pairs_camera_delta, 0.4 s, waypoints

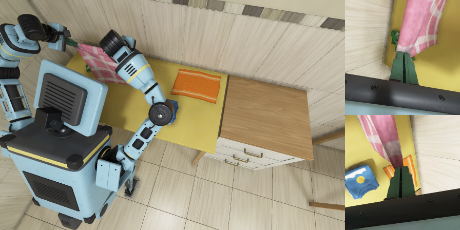R -181 -292 761, 17 -16 97, 22 -96 -19, 2. L -515 -373 804, 16 -15 97, -22 96 19, 1. Base. Camera 1787, -1 -43 -90

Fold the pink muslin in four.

R: position x=-1 y=+3 z=-4 rotation rx=+0.3 ry=+0.1 rz=-0.1 grip=-2 | L: position x=-1 y=+3 z=-3 rotation rx=+0.4 ry=-0.2 rz=+0.1 grip=-1 | base forward=-89 left=-2 turn_left=-0.1
